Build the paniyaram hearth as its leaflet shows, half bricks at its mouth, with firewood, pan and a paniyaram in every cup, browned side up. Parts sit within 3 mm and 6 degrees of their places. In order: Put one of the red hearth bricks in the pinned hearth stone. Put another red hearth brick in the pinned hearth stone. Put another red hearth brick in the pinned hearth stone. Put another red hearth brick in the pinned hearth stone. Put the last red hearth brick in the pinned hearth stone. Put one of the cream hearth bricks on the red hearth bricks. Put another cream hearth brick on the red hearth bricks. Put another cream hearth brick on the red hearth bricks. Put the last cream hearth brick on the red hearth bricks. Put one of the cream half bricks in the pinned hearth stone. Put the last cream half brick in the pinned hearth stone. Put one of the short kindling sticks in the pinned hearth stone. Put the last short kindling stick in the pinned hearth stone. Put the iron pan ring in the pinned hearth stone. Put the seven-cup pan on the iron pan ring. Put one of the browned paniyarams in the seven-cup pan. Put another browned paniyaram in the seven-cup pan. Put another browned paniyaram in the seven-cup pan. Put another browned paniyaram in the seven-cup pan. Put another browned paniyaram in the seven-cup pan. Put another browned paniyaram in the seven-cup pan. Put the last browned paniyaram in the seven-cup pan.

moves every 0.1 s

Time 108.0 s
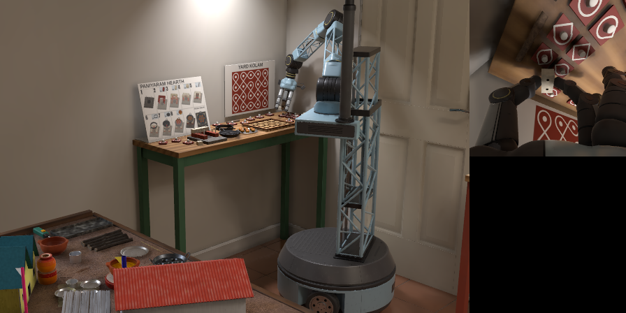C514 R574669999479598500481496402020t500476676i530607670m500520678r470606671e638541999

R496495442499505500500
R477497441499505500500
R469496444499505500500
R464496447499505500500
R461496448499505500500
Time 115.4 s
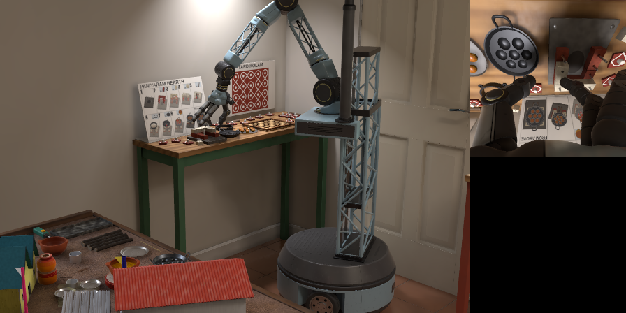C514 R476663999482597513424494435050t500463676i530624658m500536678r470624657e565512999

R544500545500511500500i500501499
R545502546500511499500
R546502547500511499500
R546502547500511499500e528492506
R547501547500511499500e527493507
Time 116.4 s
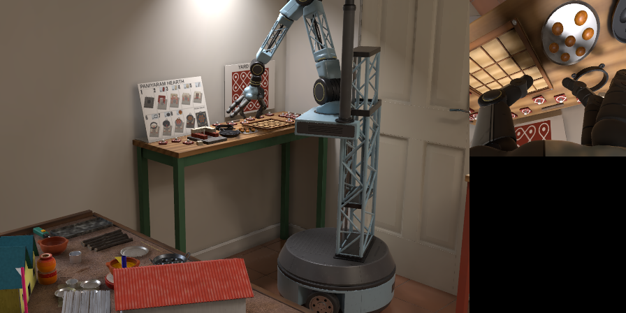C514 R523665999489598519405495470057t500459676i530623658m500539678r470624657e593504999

R546502546500511499500
R546502547501511499500
R545502547501511499500
R545501547500511499500
R546501547500511499500
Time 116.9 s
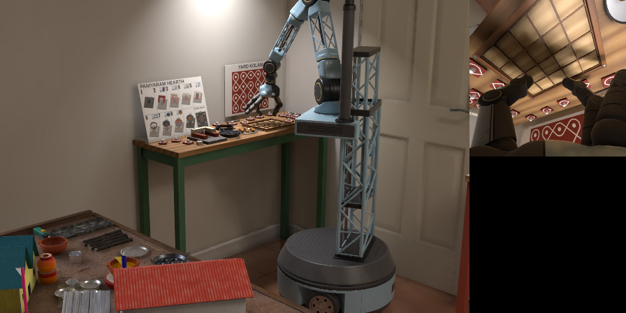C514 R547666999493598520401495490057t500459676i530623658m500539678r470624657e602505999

R546501547501511499500
R545501546501511499500e519506517
R545502547501511500500
R546502547500511500500
R545501547500511499500
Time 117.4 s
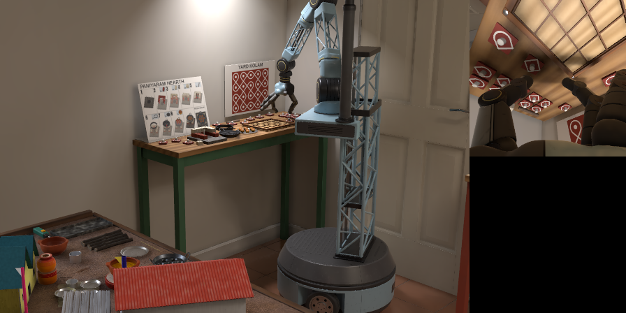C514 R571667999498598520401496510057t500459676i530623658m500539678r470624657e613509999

R545501547501511499500
R545502547501511499500
R546502547501510499500
R545502546501510499500
R544502545501510500500e520516522
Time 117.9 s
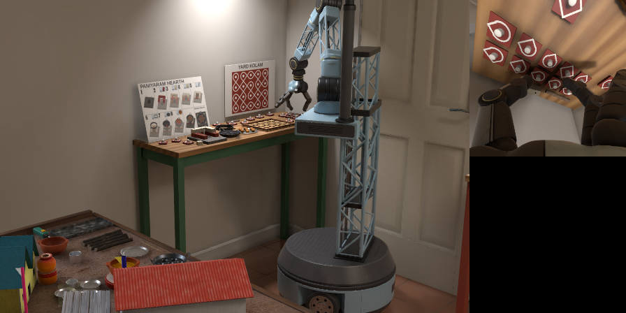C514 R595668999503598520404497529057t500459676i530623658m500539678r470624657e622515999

R537504538501509500500
R526509527500506499500
R513510514500503499500
hold
hold
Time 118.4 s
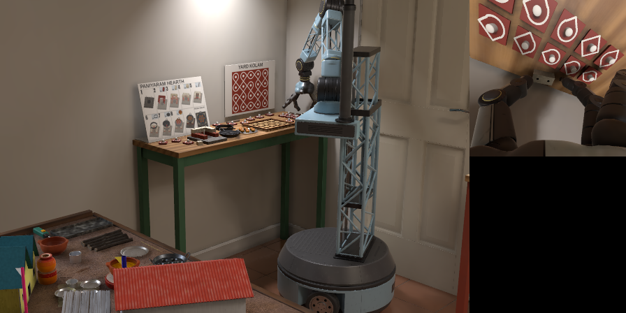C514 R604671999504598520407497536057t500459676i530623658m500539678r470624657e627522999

hold
hold
hold
hold
R504501503499510501500
R507502505498519503500
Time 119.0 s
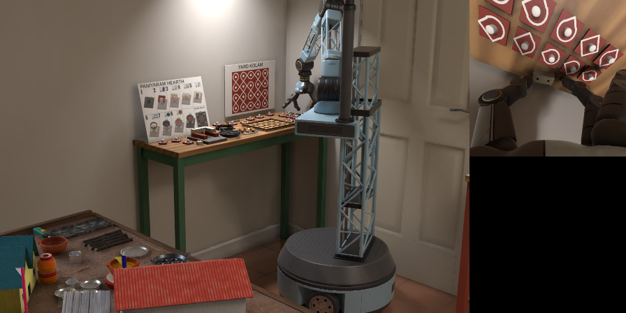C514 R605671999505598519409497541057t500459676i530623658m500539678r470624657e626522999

R508505507497524504500r500501500
R508507506497524504500
R505514504499516503500
R503518501t500502500m500498500
R501513500t500505500m500495500
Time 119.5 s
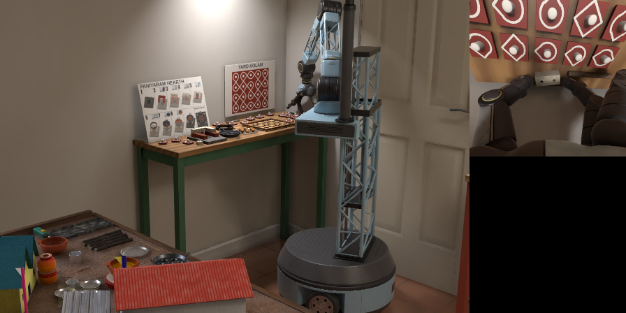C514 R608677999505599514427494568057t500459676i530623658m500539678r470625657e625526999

hold
Rt500505500m500495500
R500500500t500505500m500495500
Rt500502499i500501499m500497499
Rt500504499i500498501m500494499r500496503
Ri500495504r500493506
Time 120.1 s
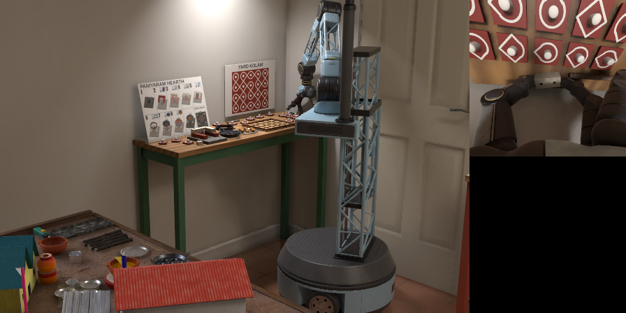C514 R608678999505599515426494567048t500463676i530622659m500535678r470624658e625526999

Rt500505499i500495504m500493499r500493506
Ri500497502r500492506
Ri500499501r500492506
hold
Rr500493505
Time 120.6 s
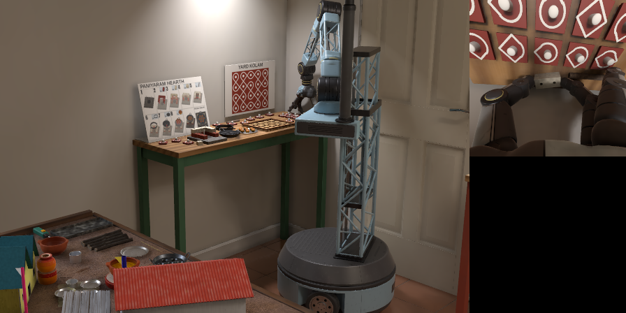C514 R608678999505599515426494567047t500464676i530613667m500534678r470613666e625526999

hold
hold
hold
R500498500
R500487500
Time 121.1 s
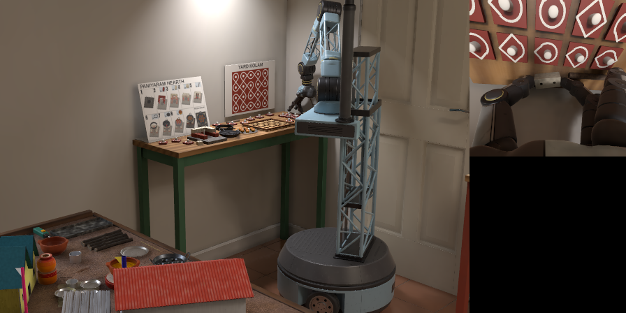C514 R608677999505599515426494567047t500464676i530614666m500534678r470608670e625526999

R497474498
R483470491
R467476483e487485482
R453489475499501500500e478488486
R447499472499502500500e472492490
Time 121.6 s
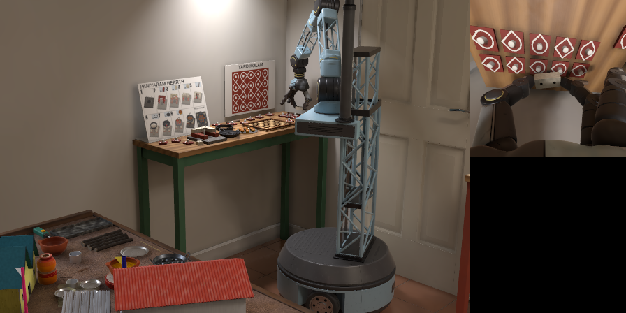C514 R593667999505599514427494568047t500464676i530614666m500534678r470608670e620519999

R444505471e469495492
R444506471500501499500e469497493
R447508471e470498494
R452510475500501500500e472500497
R470515484e480504503
